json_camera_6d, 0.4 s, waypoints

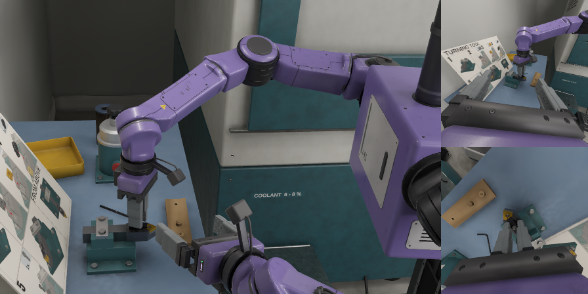R -171 148 1224, -7 87 49, -27 46 -85, 15. L -44 129 915, -54 -29 79, 83 -5 55, 94. Camera 842, 7 -87 -50
{"right": {"position": [-0.171, 0.148, 1.224], "rotation": [0.960, 0.195, -0.200, -0.269, 0.458, -0.847], "gripper": 0.015}, "left": {"position": [-0.044, 0.129, 0.915], "rotation": [0.120, -0.957, -0.264, 0.831, -0.048, 0.555], "gripper": 0.094}}

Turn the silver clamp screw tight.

{"right": {"position": [-0.171, 0.147, 1.224], "rotation": [0.955, 0.206, -0.213, -0.286, 0.460, -0.841], "gripper": 0.000}, "left": {"position": [-0.044, 0.129, 0.915], "rotation": [0.120, -0.957, -0.264, 0.831, -0.048, 0.555], "gripper": 0.094}}
